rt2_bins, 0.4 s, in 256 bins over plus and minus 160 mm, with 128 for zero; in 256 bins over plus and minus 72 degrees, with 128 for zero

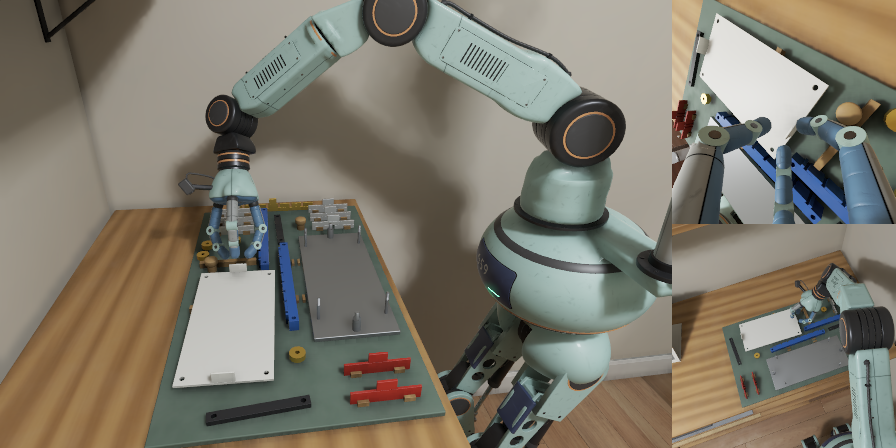R 594 -17 931, 1 55 -83, -3 -83 -55, 32, tips 0 -24 147, 21 12 146, -20 12 147. Base. Camera 524 690 1353, -14 -87 -47, -99 15 2

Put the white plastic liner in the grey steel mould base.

0 127 128 113 128 127 127 198 128 128 128 128 128 128 128 128 128 128 128 128
